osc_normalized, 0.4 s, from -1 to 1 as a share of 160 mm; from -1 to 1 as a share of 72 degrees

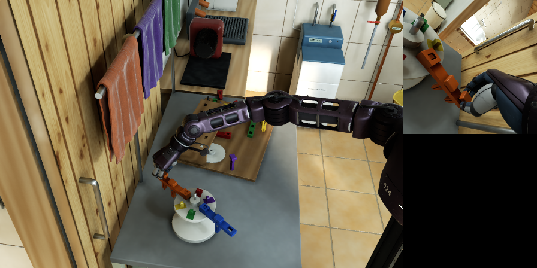R 660 -391 133, 17 -26 -95, 84 54 0, 15, tips 13 23 104, 20 52 105, 5 51 105, -8 34 48, -18 34 44. Base. Camera 771 535 1093, -19 -74 -65, -97 23 2

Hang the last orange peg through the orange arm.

[-0.001, 0.001, -0.036, 0.000, 0.000, 0.000, 0.96, -0.005, -0.081, 0.024, 0.007, 0.040, 0.010, 0.003, 0.046, 0.017, 0.000, 0.000, 0.000, -0.002, 0.006, -0.003, 0.000, 0.000, 0.000]
